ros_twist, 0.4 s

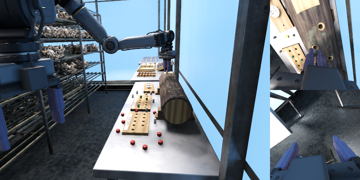R 547 -304 232, 0 0 -100, 0 -100 0, 94. L 467 621 186, 0 0 -100, 99 -11 0, 11. Base. Camera 860 -460 381, -49 83 -28, 86 50 -4

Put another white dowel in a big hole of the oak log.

right_twist: {linear: {x: 0.000, y: 0.000, z: 0.000}, angular: {x: 0.00, y: 0.00, z: 0.00}}
right_gripper: {position: 0.094}
left_twist: {linear: {x: 0.001, y: 0.000, z: -0.025}, angular: {x: 0.00, y: 0.00, z: 0.00}}
left_gripper: {position: 0.000}
cmd_vel: {linear: {x: 0.000, y: 0.000}, angular: {z: 0.000}}
